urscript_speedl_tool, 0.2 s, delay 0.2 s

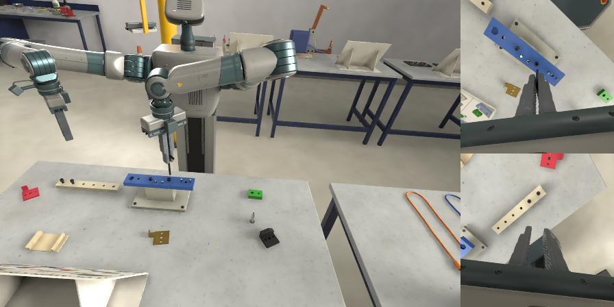R -566 516 769, 0 100 0, -64 0 77, 24. L -177 517 660, 0 100 0, 72 0 70, 5. Base. Camera 724, 4 59 81, 100 -6 0

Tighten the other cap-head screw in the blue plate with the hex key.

speedl(in_tool([0.000, 0.000, 0.000, 0.00, 0.00, 0.00]), a=5) # right
rq_move(208) # right
speedl(in_tool([0.012, 0.000, 0.012, 0.00, 0.00, 0.00]), a=5) # left
rq_move(255) # left
set_base([0.000, 0.000, 0.00])
